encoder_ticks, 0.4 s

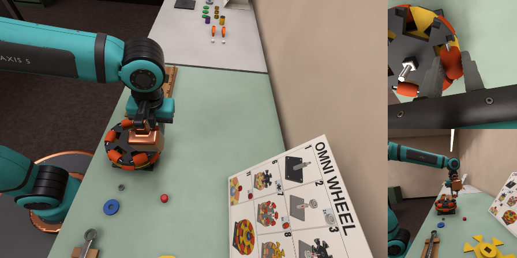R joints -9 -14 118 0 76 102, 496 73 120, 0 0 -100, 100 -5 0, 26. Camera 590 -260 581, 3 60 -80, 100 2 5
1940,1884,3388,2049,2917,3211,26

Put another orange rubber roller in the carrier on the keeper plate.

1947,1884,3395,2049,2911,3215,1
